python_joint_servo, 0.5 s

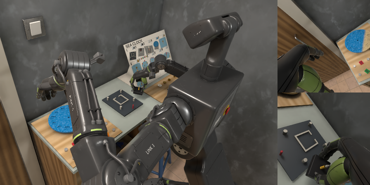R joints 24 41 -28 122 39 -82 23, 444 -183 87, -1 0 -100, 93 37 -1, 38, tips 13 18 125, 24 70 126, 6 73 126, -10 42 56, -22 42 51. L joints 44 110 -10 123 105 -77 29, 334 385 382, 0 0 -100, -100 0 0, 96, tips 15 12 123, 21 -106 124, 4 -106 125, -13 -107 122, -28 -104 102. Torso joints 444. Base. Camera -164 679 864, 45 -65 -61, -77 -63 9
right.servo_j([0.425, 0.720, -0.496, 2.138, 0.679, -1.429, 0.399])
right.gripper.move(0.038)
right.move_thumb(0.013, 0.018, 0.125)
right.move_index(0.024, 0.070, 0.126)
right.move_middle(0.006, 0.073, 0.126)
right.move_ring(-0.010, 0.042, 0.056)
right.move_little(-0.022, 0.042, 0.051)
left.servo_j([0.763, 1.914, -0.183, 2.151, 1.830, -1.340, 0.498])
left.gripper.move(0.096)
left.move_thumb(0.015, 0.012, 0.123)
left.move_index(0.021, -0.106, 0.124)
left.move_middle(0.004, -0.106, 0.125)
left.move_ring(-0.013, -0.107, 0.122)
left.move_little(-0.028, -0.104, 0.102)
torso.move(0.444)
base.move(0.000, 0.000, 0.000)

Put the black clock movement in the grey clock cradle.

right.servo_j([0.556, 0.422, -0.653, 2.005, 0.292, -1.657, 0.733])
right.gripper.move(0.024)
right.move_thumb(0.017, 0.042, 0.119)
right.move_index(0.023, 0.059, 0.123)
right.move_middle(0.006, 0.062, 0.122)
left.servo_j([0.764, 1.914, -0.184, 2.151, 1.831, -1.339, 0.498])
